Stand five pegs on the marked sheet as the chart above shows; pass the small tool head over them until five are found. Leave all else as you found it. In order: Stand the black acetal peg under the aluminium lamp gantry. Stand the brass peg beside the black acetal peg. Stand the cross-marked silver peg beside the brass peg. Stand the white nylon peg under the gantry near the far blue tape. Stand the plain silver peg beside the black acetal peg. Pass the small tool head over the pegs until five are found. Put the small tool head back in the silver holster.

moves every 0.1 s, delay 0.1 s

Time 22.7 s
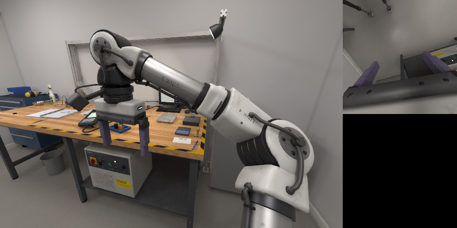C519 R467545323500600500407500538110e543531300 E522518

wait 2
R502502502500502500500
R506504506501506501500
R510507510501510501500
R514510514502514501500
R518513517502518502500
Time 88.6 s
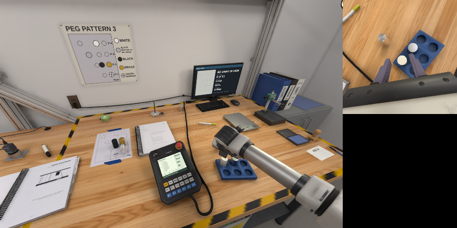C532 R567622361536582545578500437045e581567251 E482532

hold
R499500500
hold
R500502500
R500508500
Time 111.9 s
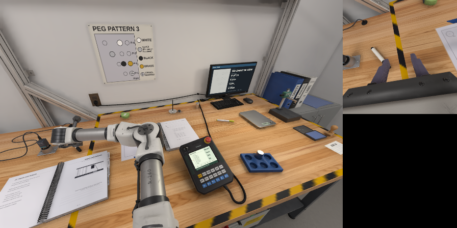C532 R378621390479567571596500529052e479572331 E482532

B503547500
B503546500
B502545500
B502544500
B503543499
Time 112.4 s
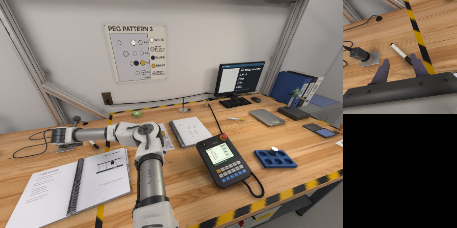C532 R378621390479567571596500529052e479572332 E482532

B503540499
B502538499
B502535500
B502532500
B502528500
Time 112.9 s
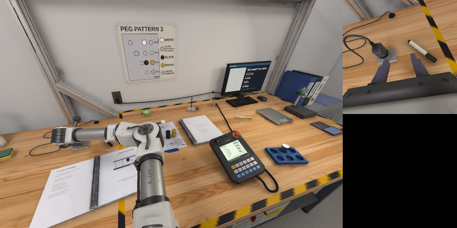C532 R378621390479567571596500529052e479572332 E482532

B501525500
B501521500
B501517500
B501512500
B501508500
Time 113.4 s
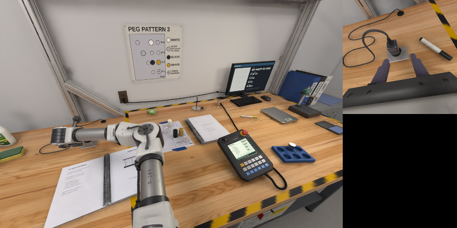C532 R378621390479567571596500529052e480572332 E482532

hold
hold
hold
hold
hold
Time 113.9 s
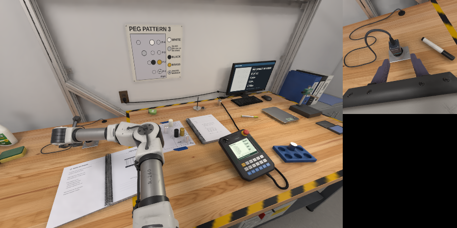C532 R378621390479567571596500529052e479572332 E482532

R495504507
R490508514
R485514522500501500500
R483517527
R486520526
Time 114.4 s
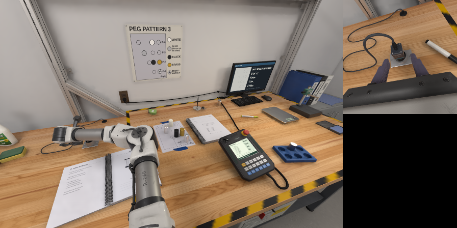C532 R373625397479567571596500528052e474575331 E482532

R490521523500500500500
R494519519
R495514514
R498507507
R499502502
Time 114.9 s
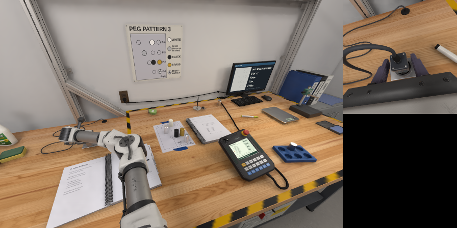C532 R369633407479567571596500528052e463582328 E482532

hold
R500500500500500500460
R500500500500500500460
R500500500500500500460
R500500500500500500460
R500500500500500500463
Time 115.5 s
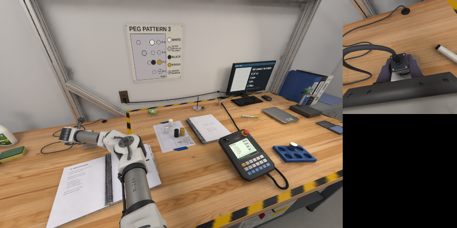C532 R369634407479567571596500528032e463583328 E482532

hold
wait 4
R500491500
R500480501
R500468501
R501461500
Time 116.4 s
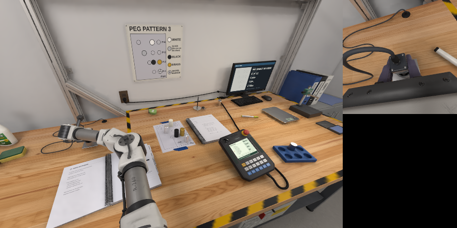C532 R369629407479567571596500528032e463581328 E482532

R500452501
R501446502
R507444503
R517448506
R531458512
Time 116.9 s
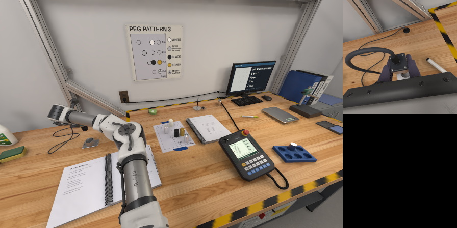C532 R371603408479567571596500528032e465569328 E482532

R543470516
R551483519
R553490519
R554495519
R554495519
